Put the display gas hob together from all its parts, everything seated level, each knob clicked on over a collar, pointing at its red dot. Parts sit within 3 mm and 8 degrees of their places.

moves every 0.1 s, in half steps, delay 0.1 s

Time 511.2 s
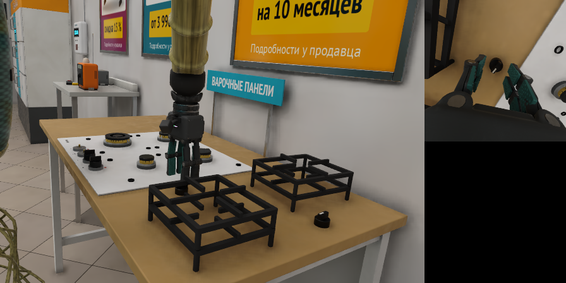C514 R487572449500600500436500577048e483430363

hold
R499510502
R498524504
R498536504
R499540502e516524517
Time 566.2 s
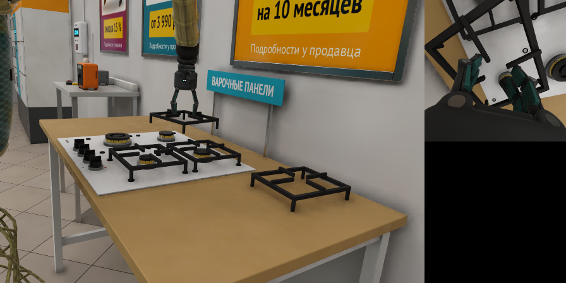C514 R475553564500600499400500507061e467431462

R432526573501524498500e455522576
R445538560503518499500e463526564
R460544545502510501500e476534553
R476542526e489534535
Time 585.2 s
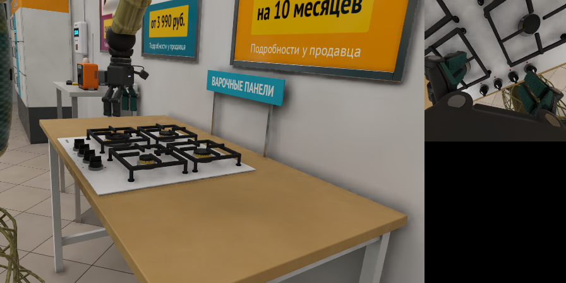C514 R433547510501600501479501402109e474414425

R533462403e509478379
R534462401e505484373
R534462401e500486370
R532462404e495490372
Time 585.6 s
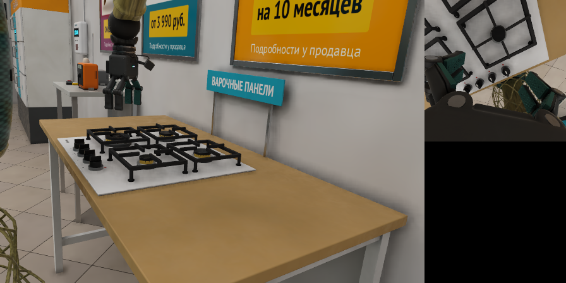C514 R440538488500600500479500402112e475410397

R529466416e491496384
R525472428e489500401
R519482449
R513490470
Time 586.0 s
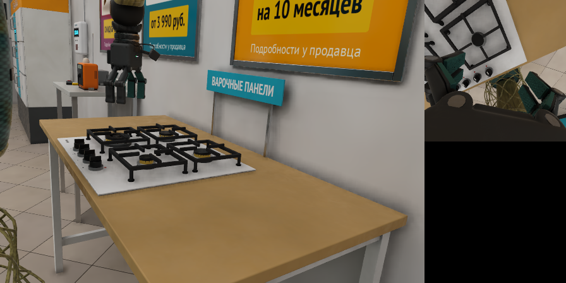C514 R446532472500600500479500402112e473410375

R505496489
hold
hold
R500500500
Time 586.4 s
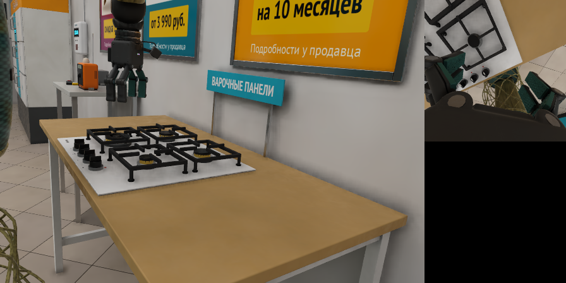C514 R446532471500600500479500402112e472410373

hold
hold
hold
hold
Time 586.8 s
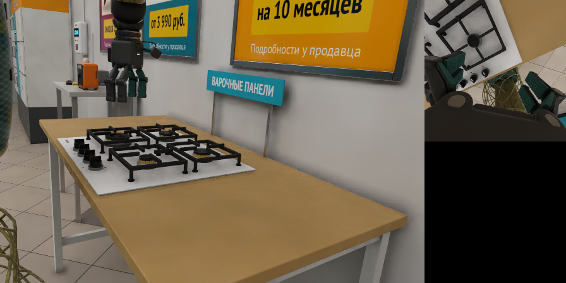C514 R446532471500600499479499402112e472410373

hold
hold
hold
hold
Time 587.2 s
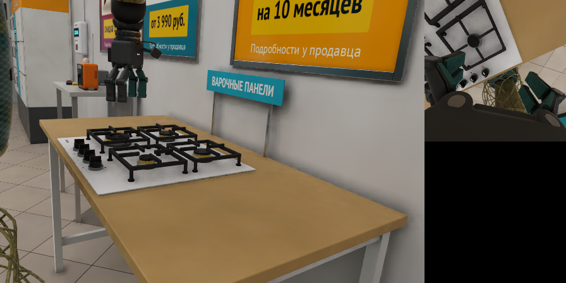C514 R446532471500600499479499402112e472410373

done
